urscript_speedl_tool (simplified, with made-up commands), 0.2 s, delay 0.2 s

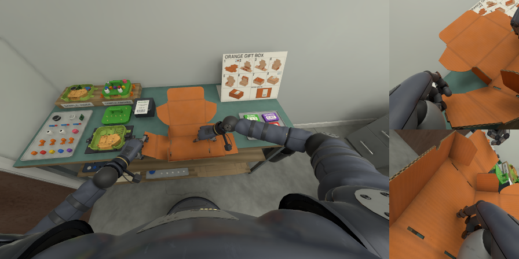R 56 656 368, 0 98 22, -100 1 -5, 71, tips 16 -11 122, 15 105 124, 6 44 74, -10 40 66, -21 39 60. L -242 587 292, 14 87 48, -25 50 -83, 30, tips 16 -16 107, 16 -78 108, 6 -44 74, -10 -40 66, -22 -39 59. Base. Head -6 56. Camera 670, 0 83 56, 100 0 0

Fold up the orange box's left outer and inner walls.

right: speedl(in_tool([0.000, 0.000, 0.000, 0.00, 0.00, 0.00]), a=5)
right: rq_move(107)
right: set_thumb([0.000, 0.000, 0.000])
right: set_index([0.000, 0.000, 0.000])
right: set_middle([0.000, 0.000, 0.000])
right: set_ring([0.000, 0.000, 0.000])
right: set_little([0.000, 0.000, 0.000])
left: speedl(in_tool([0.156, -0.104, -0.057, 0.00, 0.00, 0.00]), a=5)
left: rq_move(177)
left: set_thumb([0.000, 0.000, 0.000])
left: set_index([0.000, 0.000, 0.000])
left: set_middle([0.000, 0.000, 0.000])
left: set_ring([0.000, 0.000, 0.000])
left: set_little([0.000, 0.000, 0.000])
set_base([0.000, 0.000, 0.00])
set_head([0.00, 0.00])
